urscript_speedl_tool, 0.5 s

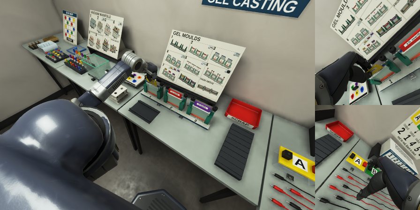R 540 413 40, 0 100 0, 60 0 80, 96, tips 15 -12 123, 21 106 124, 4 106 125, -13 107 122, -28 104 102. L -39 465 615, -6 97 24, -62 15 -77, 0, tips 15 -39 124, 24 -53 125, 6 -53 126, -10 -43 56, -22 -41 51. Base. Head 37 49. Camera 616, 0 75 66, 100 0 0

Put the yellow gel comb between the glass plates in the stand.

speedl(in_tool([0.000, 0.000, 0.000, 0.00, 0.00, 0.00]), a=5) # right
rq_move(0) # right
set_thumb([0.000, 0.000, 0.000]) # right
set_index([0.000, 0.000, 0.000]) # right
set_middle([0.000, 0.000, 0.000]) # right
set_ring([0.000, 0.000, 0.000]) # right
set_little([0.000, 0.000, 0.000]) # right
speedl(in_tool([0.004, -0.014, 0.010, -0.09, -0.02, -0.11]), a=5) # left
rq_move(255) # left
set_thumb([0.000, 0.000, 0.000]) # left
set_index([0.000, 0.000, 0.000]) # left
set_middle([0.000, 0.000, 0.000]) # left
set_ring([0.000, 0.000, 0.000]) # left
set_little([0.000, 0.000, 0.000]) # left
set_base([0.000, 0.000, 0.000])
set_head([0.00, 0.00])
